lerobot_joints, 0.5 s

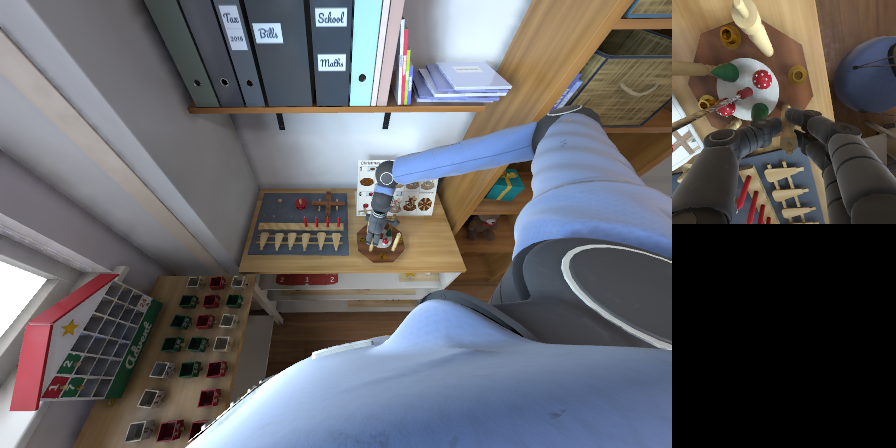R joints 75 62 -110 111 -61 -19 -1, 571 -412 119, -1 -1 -100, -74 68 0, 2, tips 0 -13 176, 15 10 177, -15 13 177. Torso joints 933. Base. Head -23 53. Camera 125 -38 980, 55 -23 -80, -39 -92 0
{"j1.pos": 74.7, "j2.pos": 61.5, "j3.pos": -110.0, "j4.pos": 110.9, "j5.pos": -61.3, "j6.pos": -18.5, "j7.pos": -1.3, "grip.pos": 1, "thumb_x.pos": 0.0, "thumb_y.pos": -13.0, "thumb_z.pos": 175.9, "index_x.pos": 15.2, "index_y.pos": 10.1, "index_z.pos": 176.9, "middle_x.pos": -15.2, "middle_y.pos": 13.0, "middle_z.pos": 177.3, "t1.pos": 933.0, "forward.pos": 0.0, "left.pos": 0.0, "turn_left.pos": 0.0, "pan.pos": -23.1, "tilt.pos": 53.1}

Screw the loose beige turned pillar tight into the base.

{"j1.pos": 71.7, "j2.pos": 62.1, "j3.pos": -105.9, "j4.pos": 110.8, "j5.pos": -63.1, "j6.pos": -18.8, "j7.pos": 54.0, "grip.pos": 0, "thumb_x.pos": 0.0, "thumb_y.pos": 6.4, "thumb_z.pos": 166.0, "index_x.pos": 15.2, "index_y.pos": -2.2, "index_z.pos": 171.1, "middle_x.pos": -15.2, "middle_y.pos": -1.4, "middle_z.pos": 171.6, "t1.pos": 933.3, "forward.pos": 0.0, "left.pos": 0.0, "turn_left.pos": 0.0, "pan.pos": -23.0, "tilt.pos": 53.0}
